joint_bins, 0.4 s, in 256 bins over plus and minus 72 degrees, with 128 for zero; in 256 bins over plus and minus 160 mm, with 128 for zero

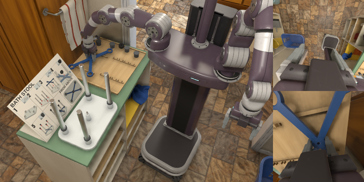R joints 91 91 5 49 0 35 -96, 51 -694 850, 0 -1 -100, 9 -100 1, 43. L joints 25 -2 25 113 -3 40 -22, 342 324 1223, 4 6 -100, 1 -100 -5, 94. Torso joints 903. Base. Camera 961 235 2051, -54 -33 -78, -53 85 1

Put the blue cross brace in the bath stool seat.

128 84 148 176 128 104 135 91 128 128 128 128 128 128 128 255 128 128 128 128
